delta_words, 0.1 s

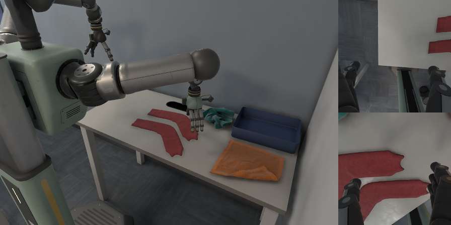R 109 619 939, -1 100 0, 22 1 -98, 126, tips 0 -75 145, 23 74 147, 0 74 147, -23 74 147. L -389 379 1247, 0 100 0, 85 0 -52, 126, tips 0 76 145, 23 -103 129, 0 -74 147, -23 -103 129. Base. Camera 726, -1 52 85, 100 1 0

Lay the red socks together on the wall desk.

R down 1t500503500i500497500m500497500r500497500 L right 3 down 4t500497500i500500500m500503500r500500500 B500500500
